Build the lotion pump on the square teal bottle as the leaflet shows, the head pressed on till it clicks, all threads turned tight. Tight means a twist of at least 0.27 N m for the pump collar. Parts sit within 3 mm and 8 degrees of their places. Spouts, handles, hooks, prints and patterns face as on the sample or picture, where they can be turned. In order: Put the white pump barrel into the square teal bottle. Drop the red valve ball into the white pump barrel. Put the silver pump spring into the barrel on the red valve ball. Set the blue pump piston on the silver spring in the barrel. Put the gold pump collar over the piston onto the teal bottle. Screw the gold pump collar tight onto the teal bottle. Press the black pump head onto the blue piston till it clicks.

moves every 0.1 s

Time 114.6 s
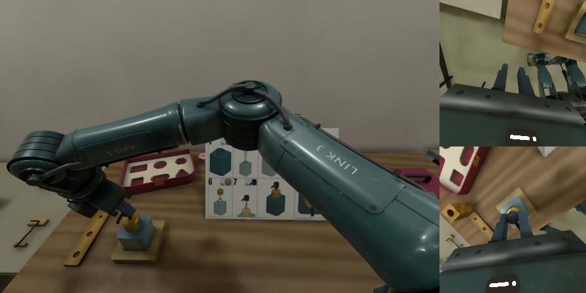C535 R444592314513595527589501454023e511528310 L382577281500600500600500498022e364542210 E485534

R501520501
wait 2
R501513501
R501510500
R501506500
R500501499
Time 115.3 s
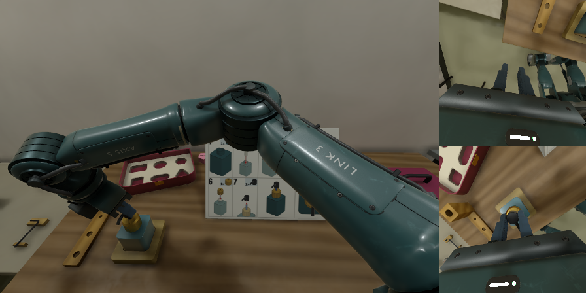C535 R444593314513595527589501454023e511528310 L382577280500600500600500498022e365542210 E485534

R500498499
R500496499
hold
hold
hold
R500501500
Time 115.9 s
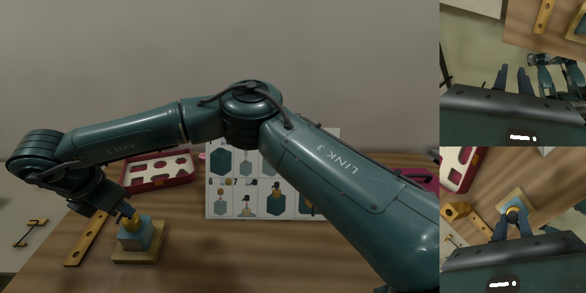C535 R444592313513596526589500454023e511527309 L382577280500600500600500498022e365541210 E485534

R500504500
hold
R500502500500500500518
hold
hold
